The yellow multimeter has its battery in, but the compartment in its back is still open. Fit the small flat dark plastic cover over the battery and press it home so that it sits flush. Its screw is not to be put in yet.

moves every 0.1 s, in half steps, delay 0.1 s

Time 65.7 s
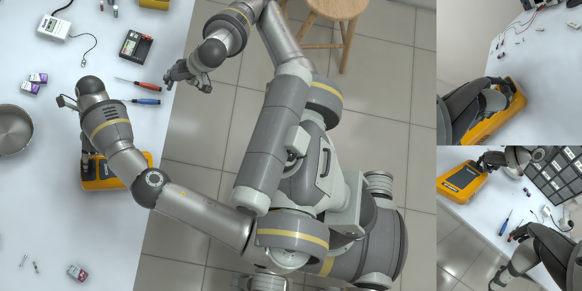C570 R528868419528596495406528517081t513490603i518589604m503590605r489590602l476588586e579851478 L465887378500600498491502600000t528435579i525405601m505467554r492468550l481468545e505832337

Li498503501
L498510498
L500490498i498503502
L505464497e492462483
L516428497i498503502e496426478
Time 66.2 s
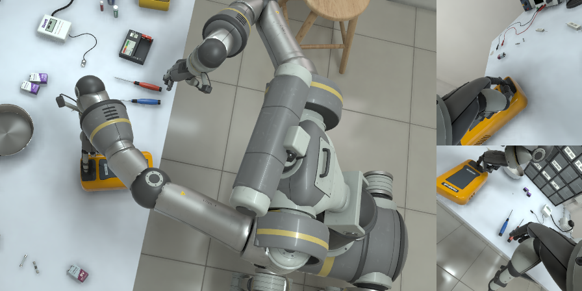C570 R528868419528596495406528517081t513490603i518589604m503590605r489590602l476588586e579851478 L465886378500600498491502600000t528435579i524407601m505467554r492468550l481468545e505831337

L529406494i500501500e499408478
L543408493i501499499e505408473
L551418489e508416472
L551434491e511432475
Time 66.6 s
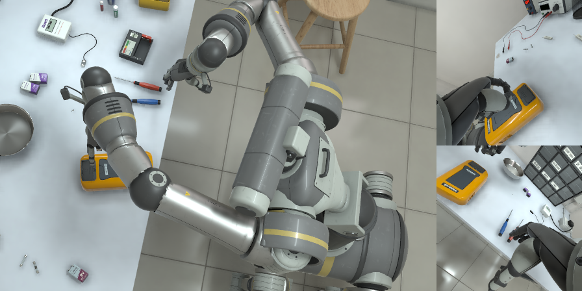C570 R528868419528596495406528517081t513490603i518589604m503590605r489590602l476588586e579851478 L471869376500600500491500600000t528435579i523409602m505467554r492468550l481468545e505814332

L545448493e510448481
L532468495e507468486
L520482496e504480491
L512490498
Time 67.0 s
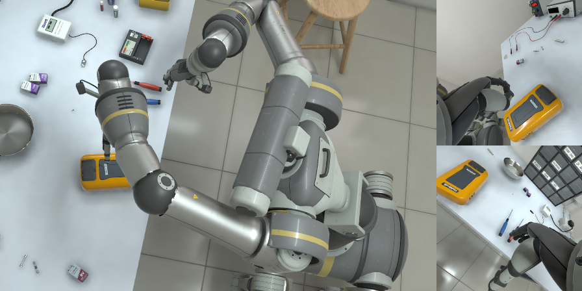C570 R528868419528596495406528517081t513490603i518589604m503590605r489590602l476588586e579851478 L481857375500600500491500600000t528435579i524408602m505467554r492468550l481468545e507802327

hold
hold
hold
hold
L488514502
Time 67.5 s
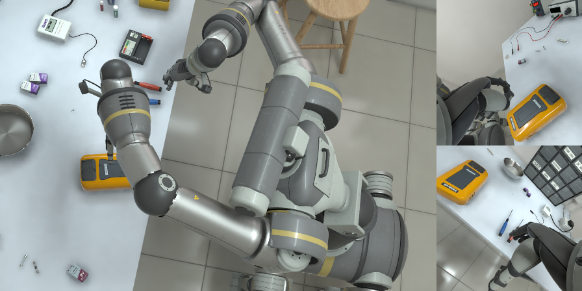C570 R528868419528596495406528517081t513490603i518589604m503590605r489590602l476588586e579851478 L482856374500600500491500600000t528435579i524408602m505467554r492468550l481468545e507800326

L474530503
L464546505e487548515
L458556507e485562517
L456560505e488564521
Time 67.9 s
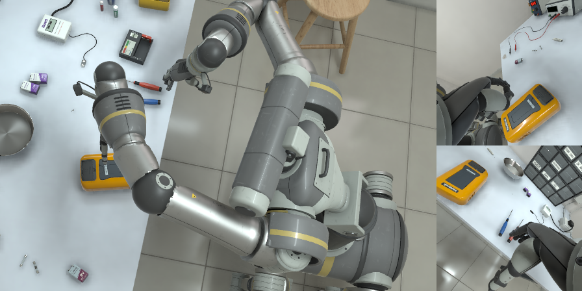C570 R528868419528596495406528517081t513490603i518589604m503590605r489590602l476588586e579851478 L477861375501600500491500600000t528435579i524408602m505467554r492468550l481468545e506806328

L458560507e494560522
L464562505e496562521
L470564504e497562517
L484556501e496552511
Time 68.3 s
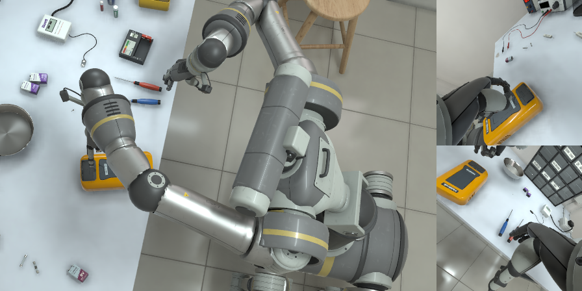C570 R528868419528596495406528517081t513490603i518589604m503590605r489590602l476588586e579851478 L468875376501600500491500600000t528435579i524408602m505467554r492468550l481468545e504820333

L494544501
L500528500
L500520500
L500514500e500516498
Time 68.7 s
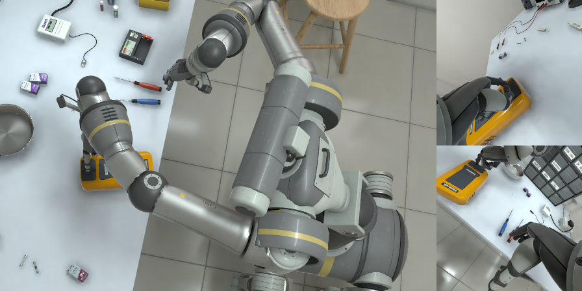C570 R528868419528596495406528517081t513490603i518589604m503590605r489590602l476588586e579851478 L466884377501600500491500600000t528435579i524408602m505467554r492468550l481468545e504828335

L500508500e500516498
L500504500e500508500
L498504502
L496504503
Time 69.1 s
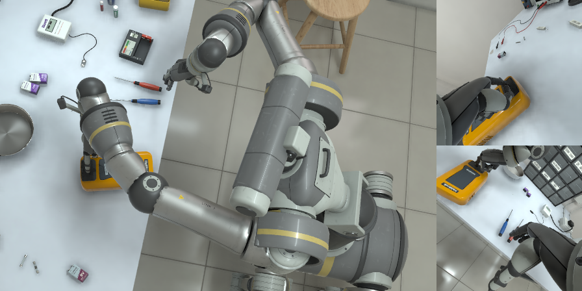C570 R528868419528596495406528517081t513490603i518589604m503590605r489590602l476588586e579851478 L466886377500600500491500600000t528435579i524407602m505467554r492468550l481468545e504830335

L496502503i500501501
L496502503
L496502503i501502501
L496504503
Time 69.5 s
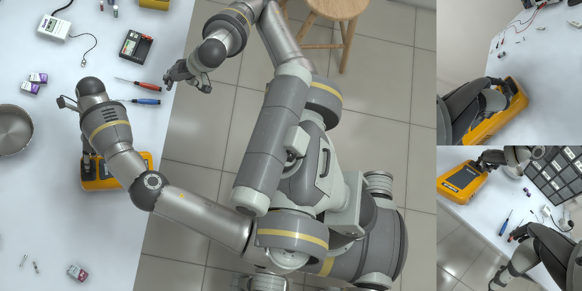C570 R528868419528596495406528517081t513490603i518589604m503590605r489590602l476588586e579851478 L466886377500600500491500600000t528435579i523406601m505467554r492468550l481468545e505831336

L496502503
L496492503
L496484501i501504501
L498488498
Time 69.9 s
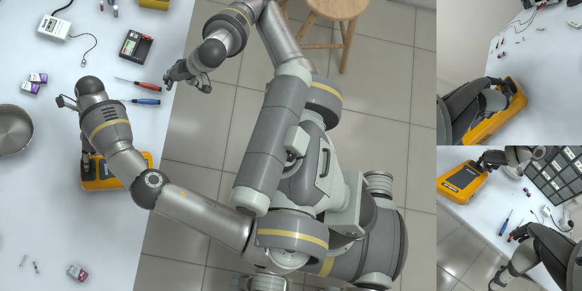C570 R528868419528596495406528517081t513490603i518589604m503590605r489590602l476588586e579851478 L465886378501600500491500600000t528435579i524407602m505467554r492468550l481468545e505830337

Li499500500
L500506498i500499500
L500514498i500499500
L500516500
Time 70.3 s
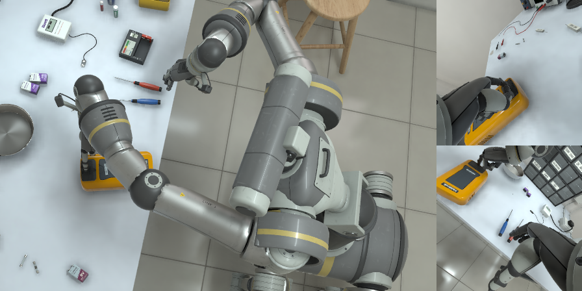C570 R528868419528596495406528517081t513490603i518589604m503590605r489590602l476588586e579851478 L465885378501600500491500600000t528435579i524408602m505467554r492468550l481468545e505830336

L500514500
L500516500
L500518500
hold
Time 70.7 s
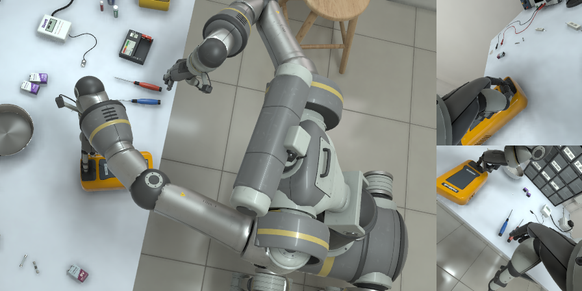C570 R528868419528596495406528517081t513490603i518589604m503590605r489590602l476588586e579851478 L465886378500600499491501600000t528435579i525407602m505467554r492468550l481468545e505831337

L498516498
L497516496i499503501
Li499503501
L499512496
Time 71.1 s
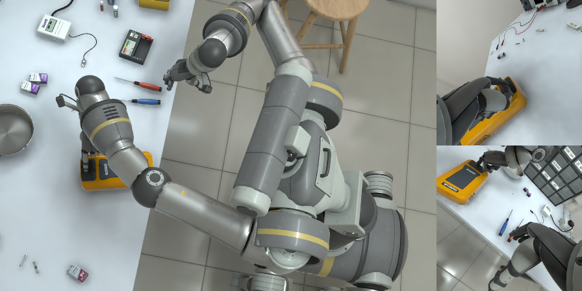C570 R528868419528596495406528517081t513490603i518589604m503590605r489590602l476588586e579851478 L465887378500600498491502600000t528435579i525406601m505467554r492468550l481468545e505832338

L500492498i499503501
L504466497i499503501e492464483
L516430497e496428478
L529406494i500499500e499410476
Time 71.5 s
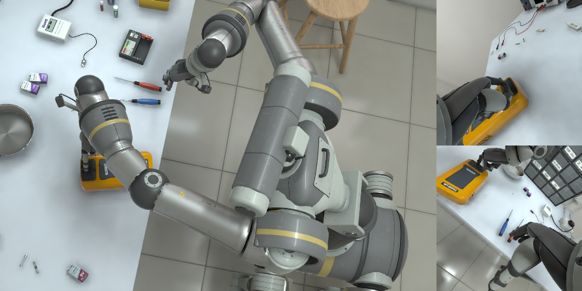C570 R528868419528596495406528517081t513490603i518589604m503590605r489590602l476588586e579851478 L465884377501600499491501600000t528435579i524409602m505467554r492468550l481468545e505829336

L543406493e505408473
L551420491e508418470
L551434491e511432473
L545448491e510448480
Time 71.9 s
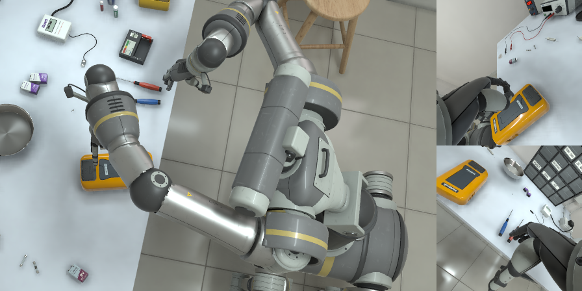C570 R528868419528596495406528517081t513490603i518589604m503590605r489590602l476588586e579851478 L474865376500600500491500600000t528435579i524408602m505467554r492468550l481468545e505809330

L533468493e507466486
L520482496e505480493
L510490500
hold
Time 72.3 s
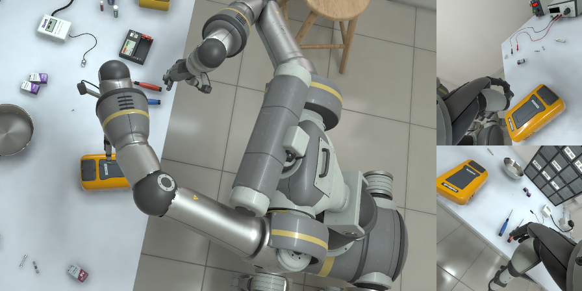C570 R528868419528596495406528517081t513490603i518589604m503590605r489590602l476588586e579851478 L481856374500600500491500600000t528435579i524408602m505467554r492468550l481468545e507801326

hold
hold
hold
L488514502
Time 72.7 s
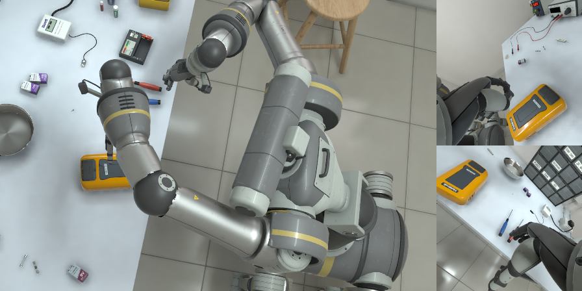C570 R528868419528596495406528517081t513490603i518589604m503590605r489590602l476588586e579851478 L482856374500600500491500600000t528435579i524408602m505467554r492468550l481468545e507800326

L477532505
L467548507e487548515
L459554509e487558517
L457558507e490560522
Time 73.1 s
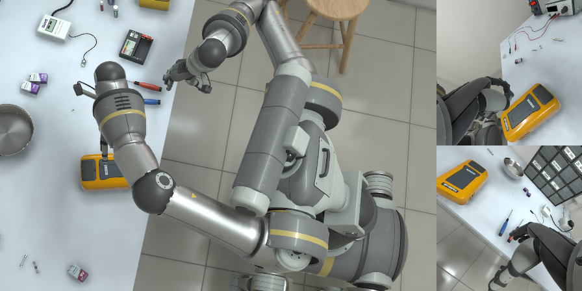C570 R528868419528596495406528517081t513490603i518589604m503590605r489590602l476588586e579851478 L477862375501600500491500600000t528435579i524408602m505467554r492468550l481468545e506806329

L459558509e495560524
L467562507e496564521
L475566505e497564517
L484556503e498552511
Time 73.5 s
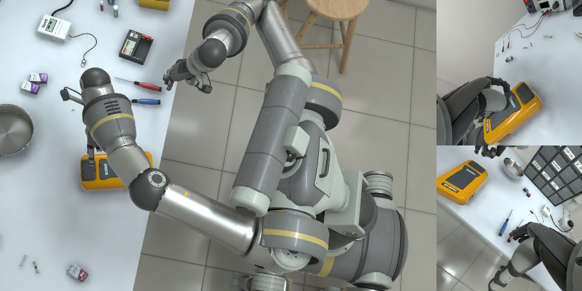C570 R528868419528596495406528517081t513490603i518589604m503590605r489590602l476588586e579851478 L469875377501600500491500600000t528435579i524408602m505467554r492468550l481468545e504820334

L494544501
L500530500
L500520500
L500512500e500516500
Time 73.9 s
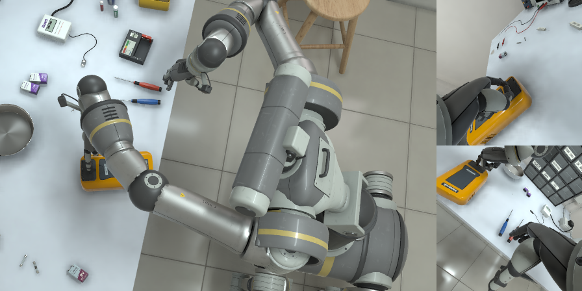C570 R528868419528596495406528517081t513490603i518589604m503590605r489590602l476588586e579851478 L467885377501600500491500600000t528435579i524408602m505467554r492468550l481468545e504828335

L500508500e500516498
hold
L496504501
hold
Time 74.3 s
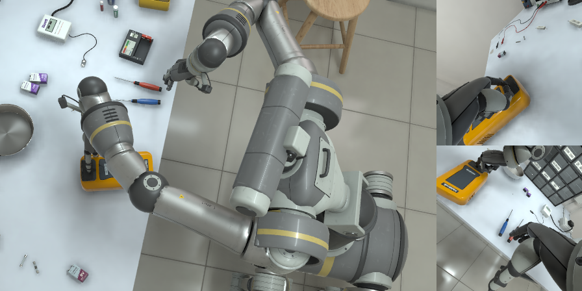C570 R528868419528596495406528517081t513490603i518589604m503590605r489590602l476588586e579851478 L467886377500600500491500600000t528435579i524408602m505467554r492468550l481468545e504830335

L496502501
L494502499i501501500
L494504499
L496504501
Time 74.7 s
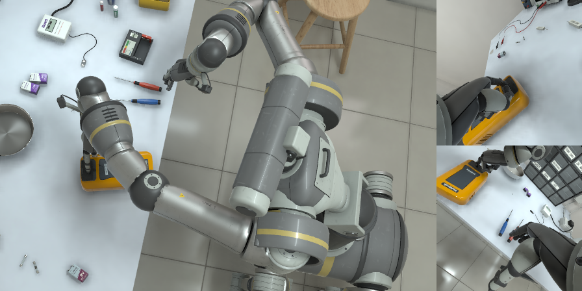C570 R528868419528596495406528517081t513490603i518589604m503590605r489590602l476588586e579851478 L466886377500600500491500600000t528435579i523407602m505467554r492468550l481468545e505831336

L494502501
L494502499
L494500499i502502501
L496492499
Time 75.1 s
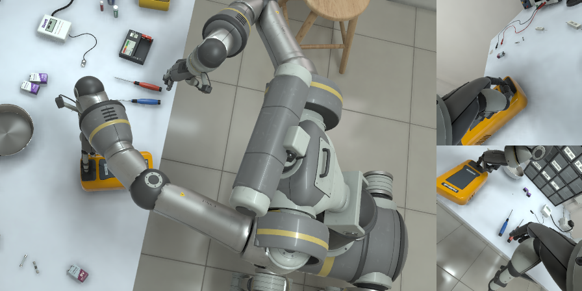C570 R528868419528596495406528517081t513490603i518589604m503590605r489590602l476588586e579851478 L465886378501600500491500600000t528435579i524407601m505467554r492468550l481468545e505831337

L498484500i501502501
L502486500
Li499500500
L502506500i499499500
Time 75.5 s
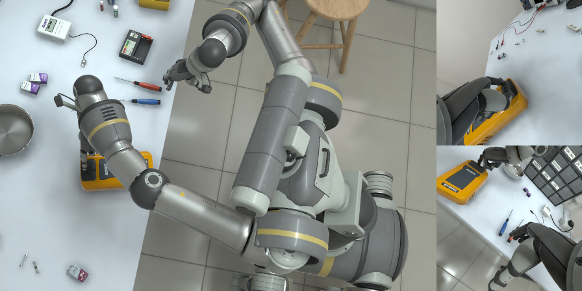C570 R528868419528596495406528517081t513490603i518589604m503590605r489590602l476588586e579851478 L465884378500600500491500600000t528435579i525409602m505467554r492468550l481468545e505830336

L500514500
L500516500
L500514500
L500514500
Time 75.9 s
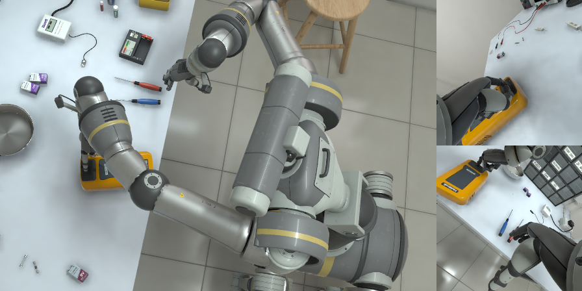C570 R528868419528596495406528517081t513490603i518589604m503590605r489590602l476588586e579851478 L465886377500600500491500600000t528435579i524407602m505467554r492468550l481468545e505831336

L500516500i500500499
hold
L500514498i499502501
Li499501501
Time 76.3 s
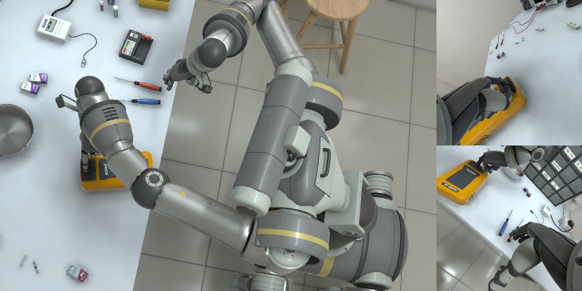C570 R528868419528596495406528517081t513490603i518589604m503590605r489590602l476588586e579851478 L465887378500600499491501600000t528435579i525406601m505467554r492468550l481468545e505832337

Li498502501
L500508498i498503501
L502488498
L505462497e493462485
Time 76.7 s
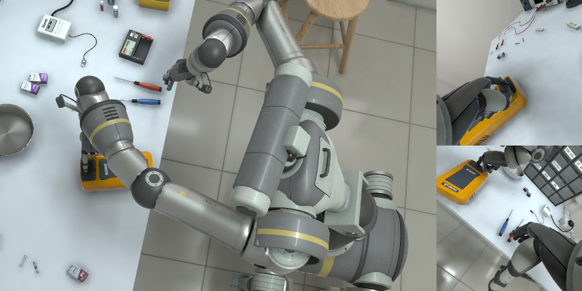C570 R528868419528596495406528517081t513490603i518589604m503590605r489590602l476588586e579851478 L465887377500600498492502600000t528435579i525407601m505467554r492468550l481468545e505832338

L516428497e496428480
R502498500 L530408496i500499500e501410477
L543410493e505410473
L551418489i501499500e508416472
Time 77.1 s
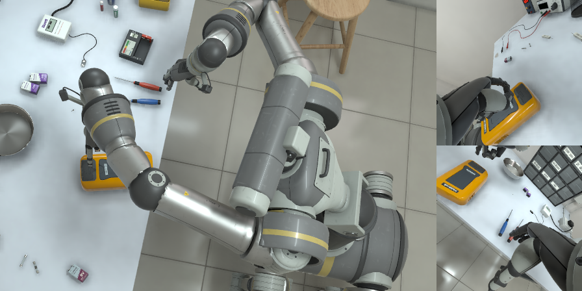C570 R528868419528596495406528517081t513490603i518589604m503590605r489590602l476588586e579851478 L470871377500600500491500600000t528435579i524408602m505467554r492468550l481468545e505819333

L551434489e509432476
L545448493e510448480
L532468495e507468486
L520480496e505480493
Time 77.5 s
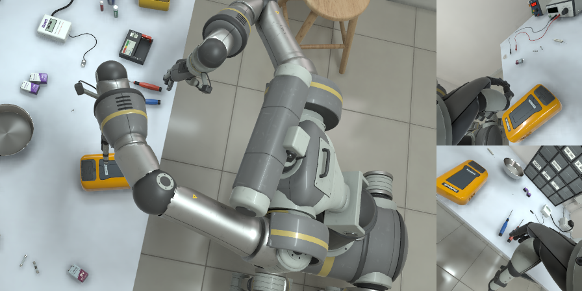C570 R528868419528596495406528517081t513490603i518589604m503590605r489590602l476588586e579851478 L480858375500600500491500600000t528435579i524407602m505467554r492468550l481468545e506803328

L512490498
hold
hold
hold
